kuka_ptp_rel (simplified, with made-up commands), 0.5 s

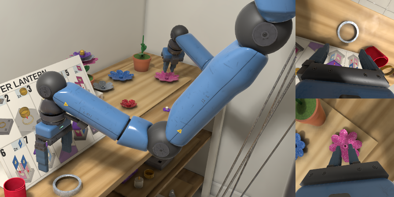R joints 30 20 90 -8 -86 -161, 547 -523 69, 27 -33 -91, -77 -64 0, 24. L joints 13 24 92 0 -115 -13, 551 324 90, 0 0 -100, 0 100 0, 94. Torso joints 663. Base. Camera -2 991 720, 35 -82 -45, -90 -42 7

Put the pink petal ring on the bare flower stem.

R: PTP_REL {A1 0.34, A2 0.96, A3 -4.22, A4 0.09, A5 3.24, A6 0.15}
L: PTP_REL {A1 -0.04, A2 0.04, A3 -0.10, A4 -0.02, A5 0.04, A6 0.03}
